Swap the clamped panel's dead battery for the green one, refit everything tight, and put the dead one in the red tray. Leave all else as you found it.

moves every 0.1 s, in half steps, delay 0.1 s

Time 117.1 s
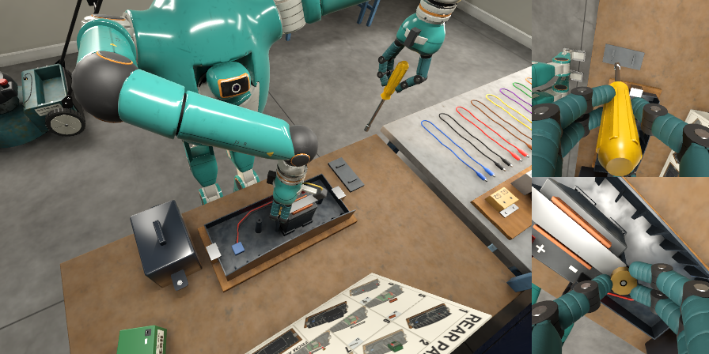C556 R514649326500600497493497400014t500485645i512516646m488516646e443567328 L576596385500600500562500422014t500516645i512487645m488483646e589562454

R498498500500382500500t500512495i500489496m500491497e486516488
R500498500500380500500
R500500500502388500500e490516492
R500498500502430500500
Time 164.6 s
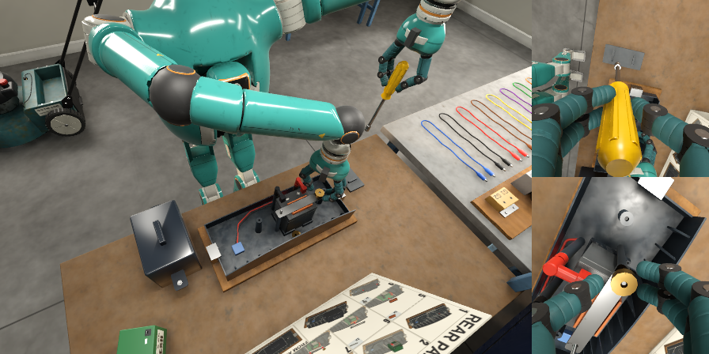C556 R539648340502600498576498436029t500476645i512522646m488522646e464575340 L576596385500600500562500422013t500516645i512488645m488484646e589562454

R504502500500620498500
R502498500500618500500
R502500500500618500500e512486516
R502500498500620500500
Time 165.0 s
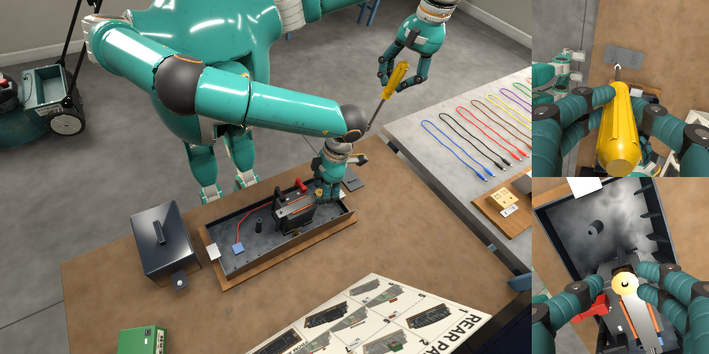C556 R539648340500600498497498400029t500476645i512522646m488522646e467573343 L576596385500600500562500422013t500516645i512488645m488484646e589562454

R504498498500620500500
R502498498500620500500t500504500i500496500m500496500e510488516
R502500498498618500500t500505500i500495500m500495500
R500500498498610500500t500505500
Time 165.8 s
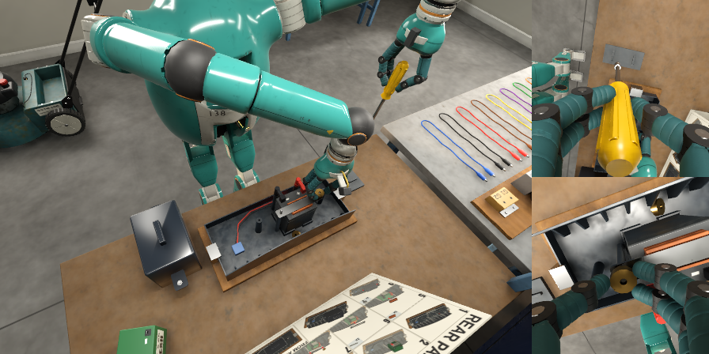C556 R540648339497600499402497479018t500483645i512518646m488518646e469570347 L576596385500600500562500421013t500516645i512488645m488484646e589562454

R500500500500490500500
R500498500500450500500t500521490i500481493m500482493e498498498
R500498502500406500500t500521489i500480492
R500498502500386500500t500523488i500479491m500482492
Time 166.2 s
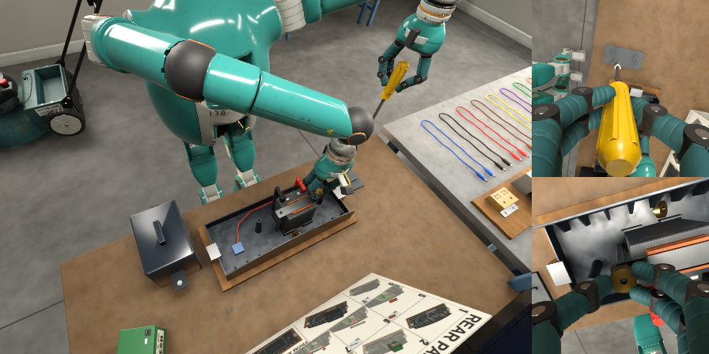C556 R540648340497600498411497455014t500485644i512517646m488515646e469571346 L576596385500600500562500422013t500516645i512488645m488484646e589562454

R500498502502382500500t500523488i500478491m500481492e490508486
R500498500502380500500
R500498500500380500500m500482492
R502498502500380500500e490510488
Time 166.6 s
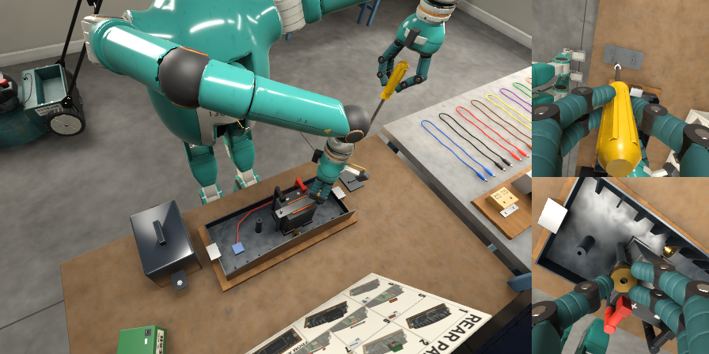C556 R539648340499600497479497402013t500486644i512517646m488515646e466573342 L576596385500600500562500421013t500516645i512488645m488484646e589562454

R502498502500380500500
R502498502502380500500e490510488
R502500502502380500500t500522489
R502500502502380500500
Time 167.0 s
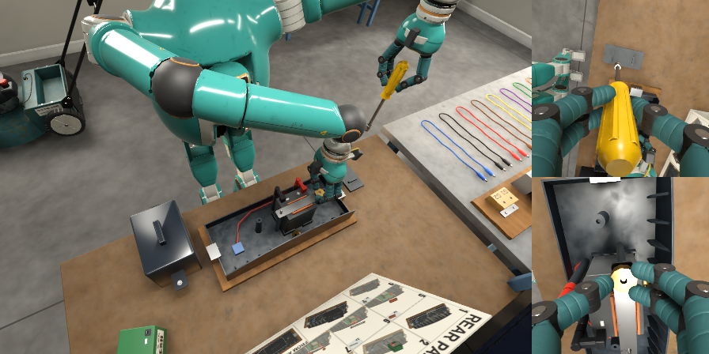C556 R538648339501600497555497416013t500486644i512517646m488515646e465575340 L576596385500600500562500421013t500516645i512488645m488484646e589562454

R502498504502380500500e494514492
R502500504500380500500
R502500504500380500500
R502500504502378500500t500521490i500479491m500483493e500514496
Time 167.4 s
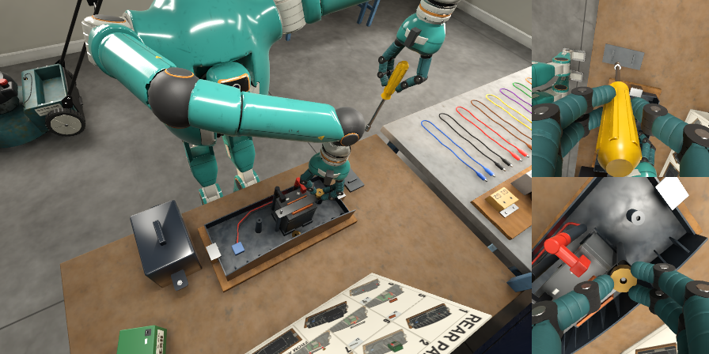C556 R538648338502600499600498502013t500485644i512517646m488515645e463579337 L576596385500600500562500422013t500516645i512488645m488484646e589562454

R502500504502380500500
R502500504500380500500
R502500504500380502500e506512504
R502500504500380502500
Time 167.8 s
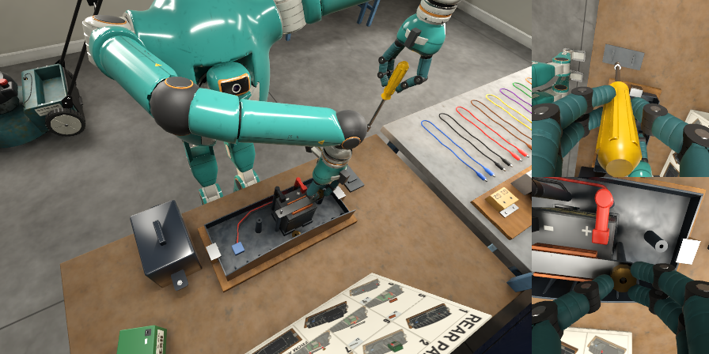C556 R539648338502600502561497579013t500485644i512517646m488514645e463582337 L576596385500600500562500422013t500516645i512488645m488484646e590562454

R502500504500380502500t500521490m500485494
R500500504500380500500e506508506
R500500504500380500500t500515493i500485494m500489496
R500500504500380502500t500505498i500495498m500496499
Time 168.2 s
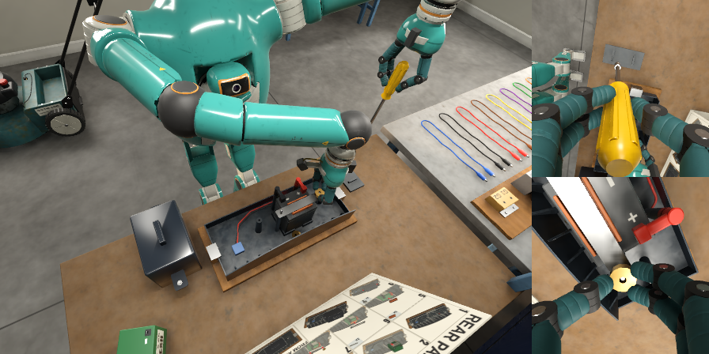C556 R540648338500600502475498597013t500485644i512517646m488514645e465584339 L576596385500600500562500422013t500516645i512488645m488484646e589561454

R500502502500398502500t500498500i500501500m500502500
R498508498500480502500t500493502i500504501m500506501e502500500
R498508496500568500500t500492502i500505501m500507501e496494496
R496508496500610500500t500491503i500505501m500506501e494494492
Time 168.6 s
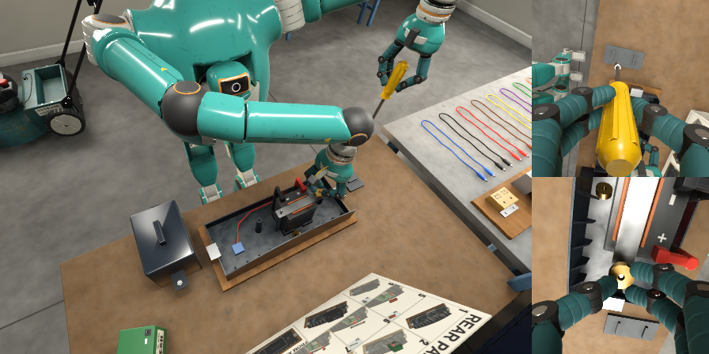C556 R540647339499600502434498575009t500489642i512517646m488513645e466584339 L576596385500600500562500421013t500516645i512488645m488484646e589562454

R494506496502620500500t500490503i500503500e492494492
R494508496502622500500t500490503
R494508496500622500500t500489504
R496506502500622500500t500492502m500501500e494490496
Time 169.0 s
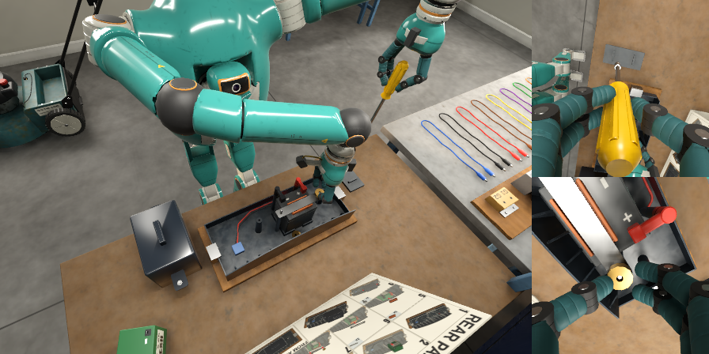C556 R539647339501600502513498599020t500482643i512521646m488518646e464583338 L576596385500600500562500422013t500516645i512488645m488484646e589562454

R498498502500620500500t500498501m500502500
R498496502500620500500i500501500m500503500e496482500
R498500502502620500500m500503501
R498500504500620498500e498484502
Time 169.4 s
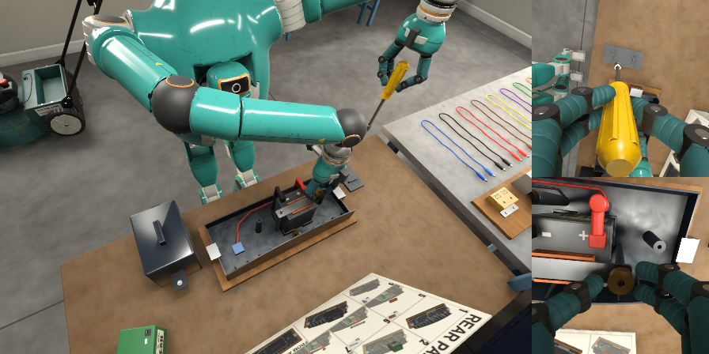C556 R539648339502600501586498551027t500476645i512521646m488520646e463580337 L576596385500600500562500422013t500516645i512488645m488484646e589562454

R500500504500618498500
R500498504500620500500m500501500e504482510
R502504504502620500500
R504500502500618500500e508484512
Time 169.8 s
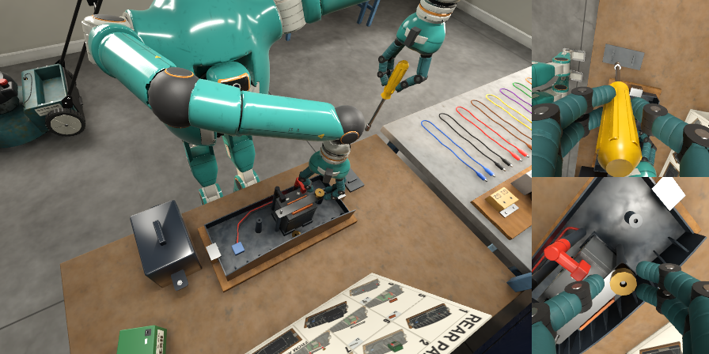C556 R539648340502600499588497453028t500477645i512522646m488522647e464576339 L576596385500600500562500422013t500516645i512488645m488484646e589562454

R502500500500618500500
R502498500500620498500
R502500500500618498500e510484516
R502502500500618500500
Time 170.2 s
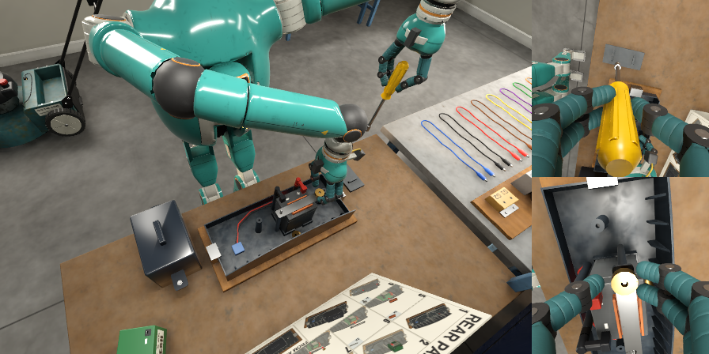C556 R539648340501600498529497404028t500477645i512522646m488522646e465574341 L576596385500600500562500422013t500516645i512488645m488484646e590562454

R504498500500618500500
R502502498500620500500e512492514
R502500496500618500500t500504500i500497500m500496500
R502498496500618500500t500505500i500496500m500495500
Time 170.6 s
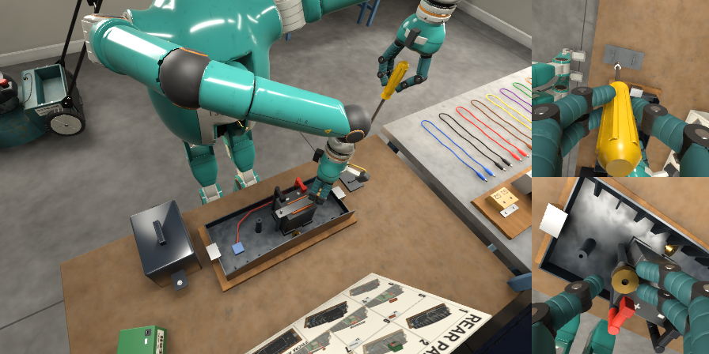C556 R540648340498600498435497424028t500477645i512522646m488522646e468571345 L576596385500600500562500421013t500516645i512488645m488484646e589562454

R500500498500610500500t500505500e508490512
R502500498498568500500t500505500i500496500m500495500
R502500500498524500500t500503500i500496500
R500500502500504500500t500503499i500498500m500497499
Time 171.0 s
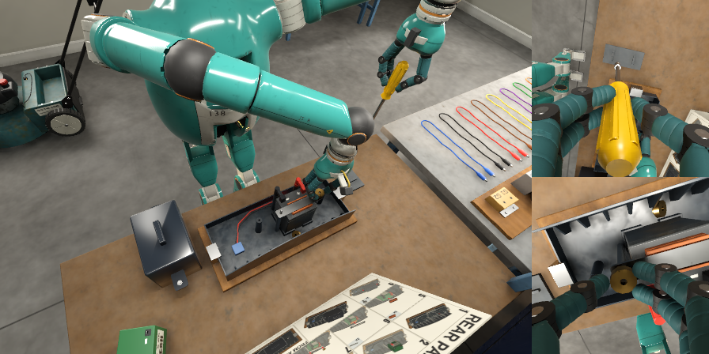C556 R540648339497600499402497478018t500483645i512518646m488518647e470570347 L576596385500600500562500421013t500516645i512488645m488484646e589562454

R500500500t500510495i500492497m500491496
Rm500492497
Rt500503499i500498499m500498499
Rt500497501i500502501m500502501
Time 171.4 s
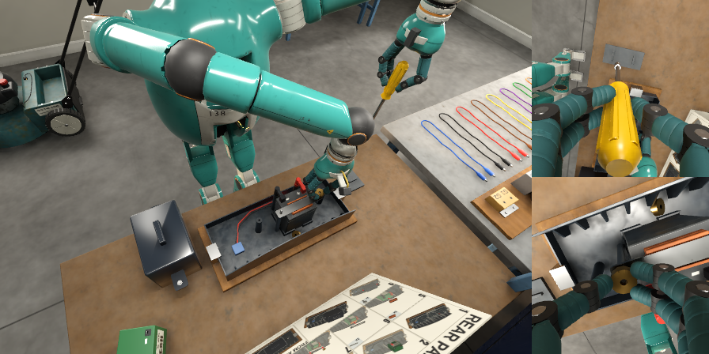C556 R540648339497600499402497479015t500484644i512517646m488517646e469570347 L576596385500600500562500422013t500516645i512488645m488484646e589562454

Rt500496501i500503501m500503501
Rt500495501i500504501m500504501
Rt500495500i500505500m500505500
Rt500493500i500508500m500507500
Rt500494500i500504500m500505500
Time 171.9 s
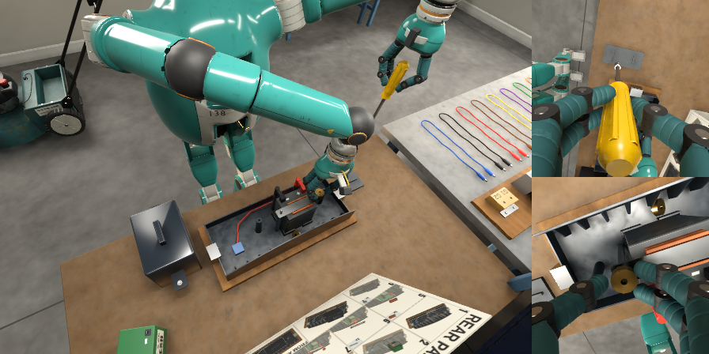C556 R540648339498600499402497478025t500479645i512522647m488521647e469570347 L576596385500600500562500422013t500516645i512488645m488484646e589562454

hold
hold
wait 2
R500504500
R498506500t500504500i500495500m500495500
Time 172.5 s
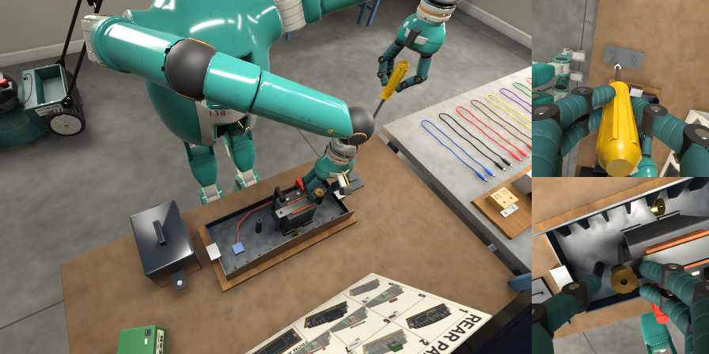C556 R540648339497600499402497478034t500474645i512525647m488525647e470570347 L576596385500600500562500422013t500516645i512488645m488484646e589562454

Rt500510500m500494500
Rt500505500i500494500m500494500
Rt500505500i500494500m500494500
Rt500503500i500494500m500495500
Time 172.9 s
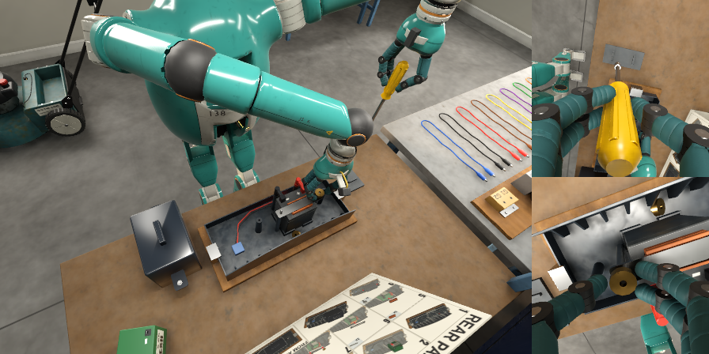C556 R540649339497600499402497478022t500481645i512520647m488520647e469570346 L576596385500600500562500421013t500516645i512488645m488484646e589562454

Rt500509497i500494498m500493498
Rt500519492i500486494m500486494
Rt500513495i500490496m500490496
Rt500510497i500493498m500493498
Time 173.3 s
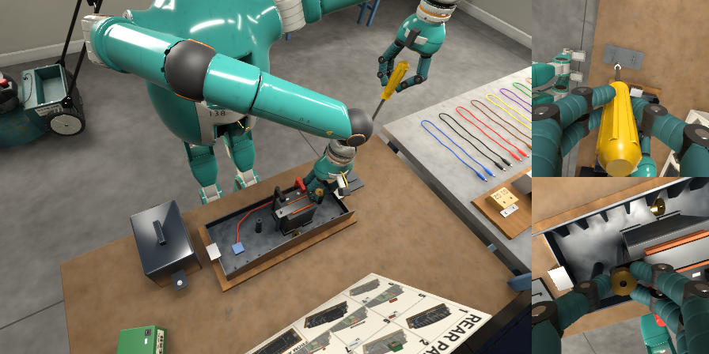C556 R540649339497600499402497478014t500485645i512516646m488515646e469570346 L576596385500600500562500421013t500516645i512488645m488484646e589562454

Ri500493498m500493498
hold
Rt500509497
Rt500507497i500494498m500494498
R500500500500494500500t500506497i500495498m500495498
R500500502500454500500t500505498
R500500504500412500500m500496498
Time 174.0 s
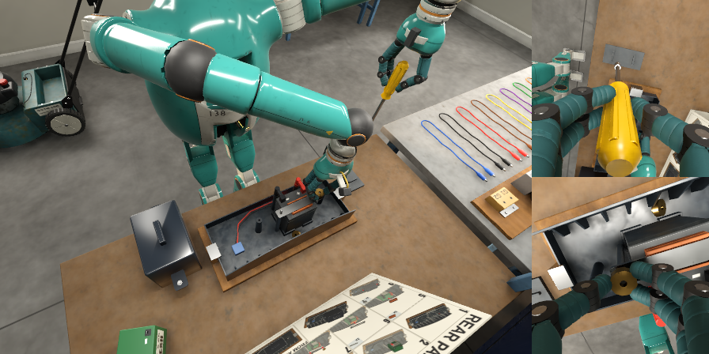C556 R540649339498600499406497465014t500484645i512517646m488516646e469571346 L576596385500600500562500422013t500516645i512488645m488484646e589562454

R498500502500392500500t500507498i500494498m500495498e492506490
R498500502500388500500t500509497i500492498m500493498
R498500502500388500500t500511496i500490497m500491497
R498500502500388502500t500512495i500489496m500490496e492508486
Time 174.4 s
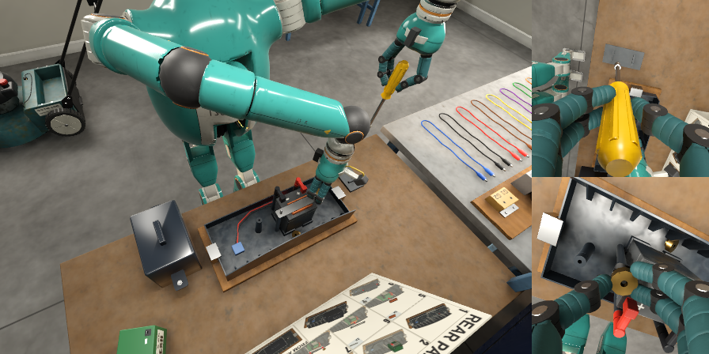C556 R539649340500600497463497407014t500485645i512517647m488516646e467573343 L576596385500600500562500422013t500516645i512488645m488484646e589561454

R498500502500388502500t500511495i500490496
R498500502500388500500t500509496i500491497m500491497
R498498500500390500500i500492497e490508488
R498498500500390500500
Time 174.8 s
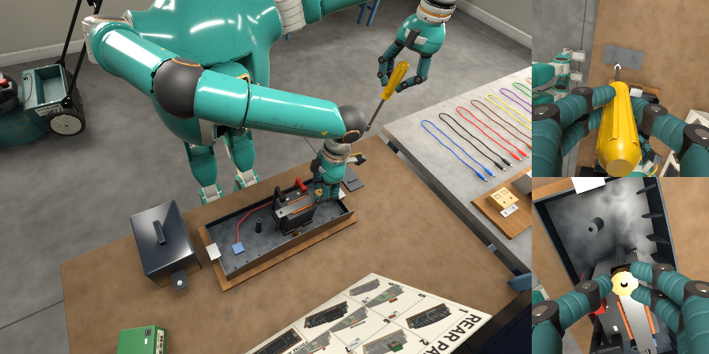C556 R539649340501600497544497410014t500485645i512516646m488516646e465575340 L576596385500600500562500421013t500516645i512488645m488484646e590562454

R500500500502388502500t500510496
R500500500502388502500i500491497e494512492
R500498500500388500500 Lt500480491m500521490
R500498500500388500500
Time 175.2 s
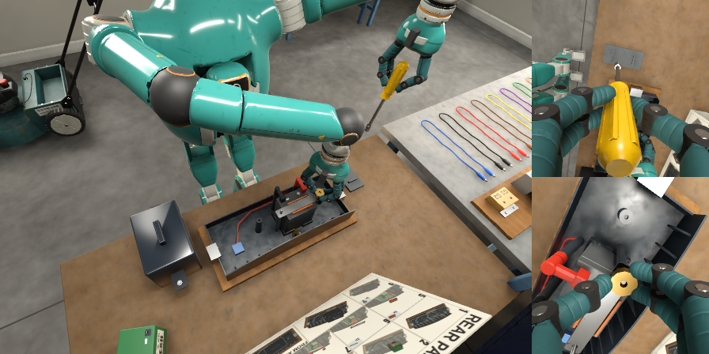C556 R538649339502600499593497463014t500485645i512516646m488516646e463577338 L576596385500600500562500421013t500516645i512488645m488484646e589562454

R500498500500388500500e498514496
R502500500500388500500i500492497
R502500502500388500500
R502500502500390502500e504510502
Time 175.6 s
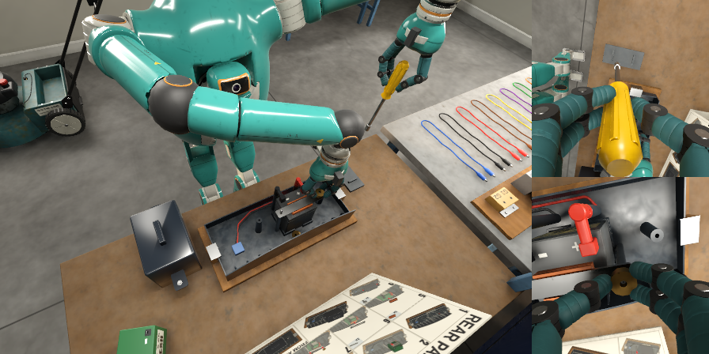C556 R538649338503600501584497554014t500485645i512516646m488515646e462581337 L576596385500600500562500422013t500516645i512488645m488484645e589562454

R502498502500388502500
R502498502500388502500
R502498502500388500500e506508506
R502500502500388500500
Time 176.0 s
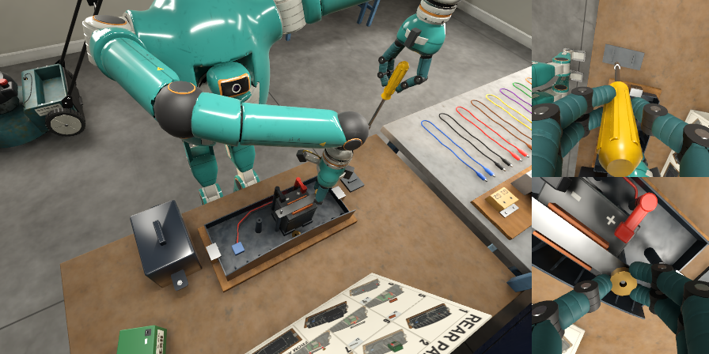C556 R539648338501600502515498599014t500484645i512516646m488515646e464584338 L576596385500600500562500422013t500516645i512488645m488484645e589562454

R502500502500390500500
R502498504500388502500e510506506
R504498502500388502500
R502500504500388500500
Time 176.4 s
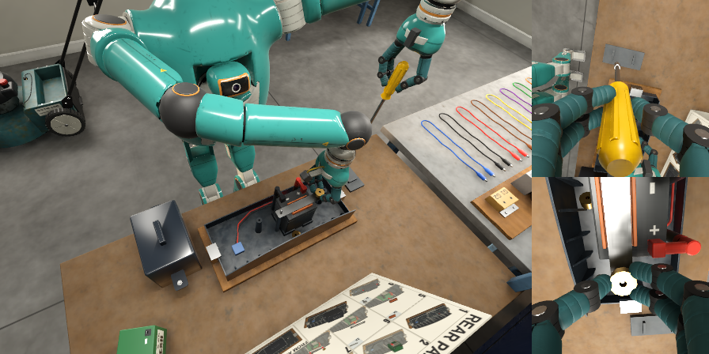C556 R540648338498600502437497577014t500485645i512516646m488515646e466586339 L576596385500600500562500422013t500516645i512488645m488484645e589562453

R502498504500390500500e504500504
R502500504500398500500
R502500502500436500500
R500500502500476500500
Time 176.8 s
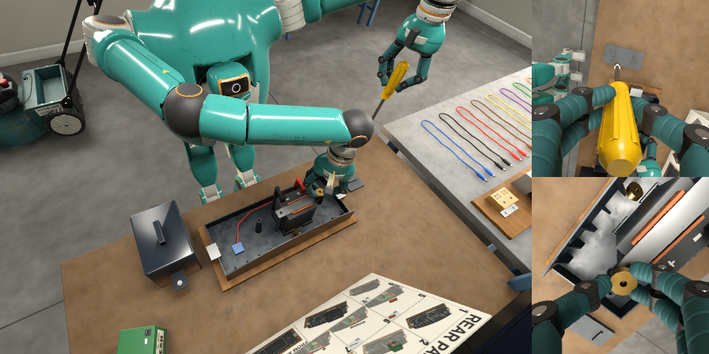C556 R540648339498600501402498520014t500485645i512516646m488515646e466586340 L576596385500600500562500422013t500516645i512488645m488484645e589562454

hold
hold
R500494500
R500490500
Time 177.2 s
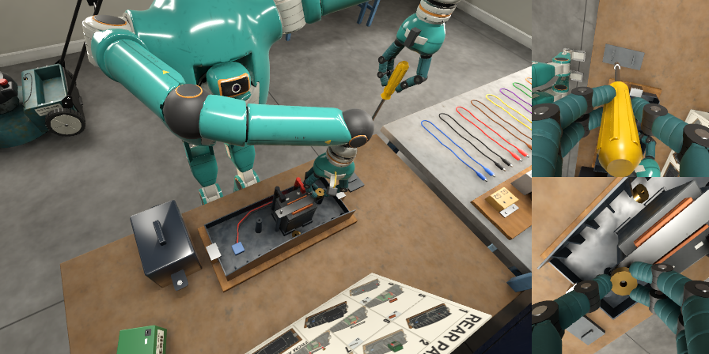C556 R540648339498600500402498518014t500485645i512516646m488515646e466586339 L576596385500600500562500422013t500516645i512488645m488484645e589562454

R500488500
R500488500t500507497i500496499m500496499
R500486500
R500482500
